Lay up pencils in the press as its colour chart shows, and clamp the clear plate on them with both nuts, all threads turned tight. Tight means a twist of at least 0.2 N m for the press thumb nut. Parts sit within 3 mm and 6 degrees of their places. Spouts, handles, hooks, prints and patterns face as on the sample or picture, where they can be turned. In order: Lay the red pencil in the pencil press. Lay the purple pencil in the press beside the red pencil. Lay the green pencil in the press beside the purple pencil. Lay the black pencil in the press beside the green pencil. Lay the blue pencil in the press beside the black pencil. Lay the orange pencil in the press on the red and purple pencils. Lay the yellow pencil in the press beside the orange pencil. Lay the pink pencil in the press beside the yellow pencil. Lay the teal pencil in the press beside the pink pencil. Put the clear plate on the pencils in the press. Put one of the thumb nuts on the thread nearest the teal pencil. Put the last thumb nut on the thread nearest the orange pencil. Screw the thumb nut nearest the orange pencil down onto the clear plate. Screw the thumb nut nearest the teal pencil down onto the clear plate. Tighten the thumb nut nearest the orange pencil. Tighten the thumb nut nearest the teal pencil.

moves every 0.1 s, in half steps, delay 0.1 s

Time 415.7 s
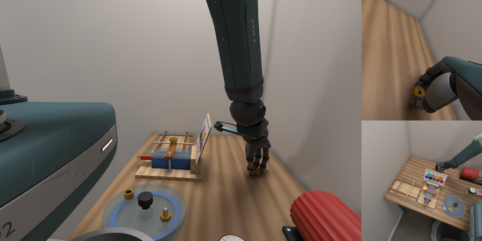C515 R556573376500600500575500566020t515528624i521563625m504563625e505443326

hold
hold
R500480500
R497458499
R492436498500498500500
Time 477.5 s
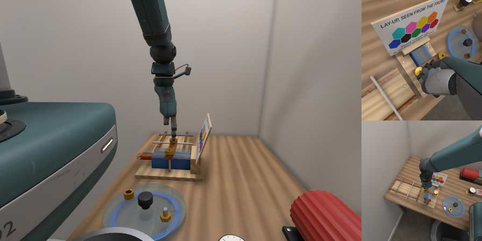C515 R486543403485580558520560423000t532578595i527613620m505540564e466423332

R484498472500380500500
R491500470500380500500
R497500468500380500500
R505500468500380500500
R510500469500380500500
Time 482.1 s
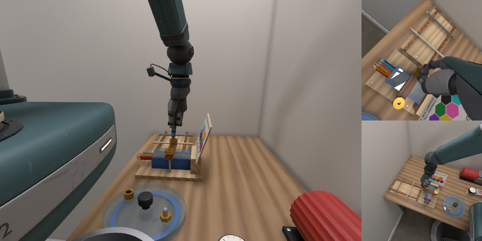C515 R492543385484581444523558578000t532578595i529608622m505540564e473424332

R470514501495622503500i496506497
R471512508495622503500
R473512514493622505500i496507497
R477512520493622505500i496508497
R483514521493624505500
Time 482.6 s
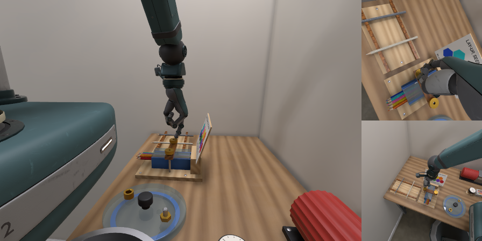C515 R483544390442581490579559518000t532578595i529609621m505540564e470421329

R489512527495624503500i498505498
R496512527495622503500
R503512525495622503500
R507514524495622503500
R514514520495624503500
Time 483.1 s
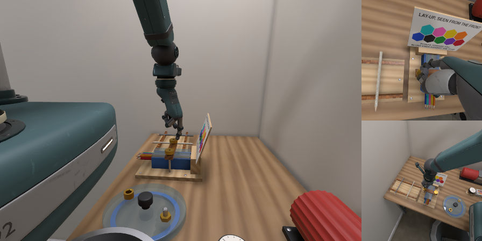C515 R484544401463579548551561439000t532578595i533609621m505540564e467421330

R516512516495616503500i491505499
R508502509497576502500
R498494501i488506498
R494494499i491505498
Ri497501499
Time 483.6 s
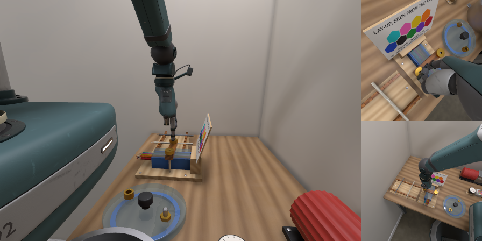C515 R488543404498580560503560420000t532578595i524614620m505540564e467424333

R500498500500502500500i504497501
Ri505496502
R499498498500496500500
R499496491500468500500i502498501
R498492482500438500500
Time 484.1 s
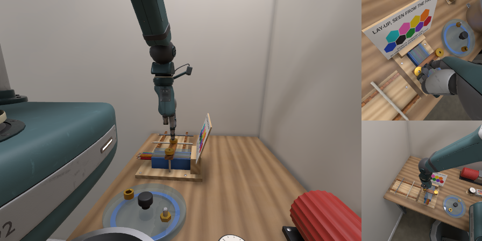C515 R487542404496580560505560420000t532578595i528611621m505540564e466423333

R494490477500418500500
R491488477500408500500
R491490477500404500500
R490488478500404500500
R488488479500404500500
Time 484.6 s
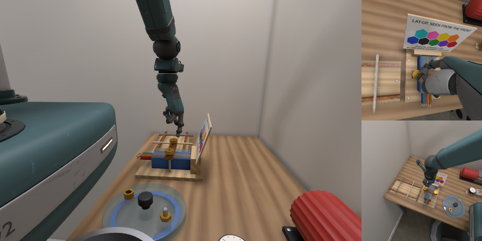C515 R484540398455580540560560447000t532578595i529610622m505540564e467420328

R490490482502404499500
R500494490508406494500
R511498495517410489500
R516502499522410483500
R517506503525410476500
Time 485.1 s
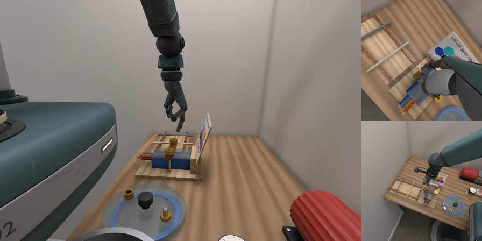C515 R484538393443582499581556515000t532578595i529610622m505540564e468418325

R515510504526410470500
R512514504526410463500
R509516503525410459500
R505516504523414453500
R502516503523418448500
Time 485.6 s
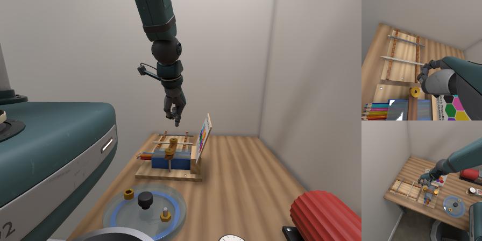C515 R489542394480597486551523583000t532578595i529610622m505540564e468416323

R501516502519422446500
R500512500513436452500
R500508500507452461500
R500504500504472478500
R498502501
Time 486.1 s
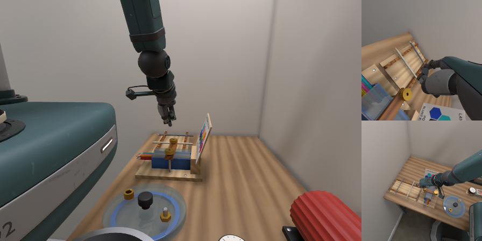C515 R491545395526597500500500600000t532578595i529610622m505540564e467416324

hold
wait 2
Rt500493508i499499500m500499504
Rt497473522i496498501m500500522
Rt490439531i494497502m499526552
Rt487429522i494495503m499559554
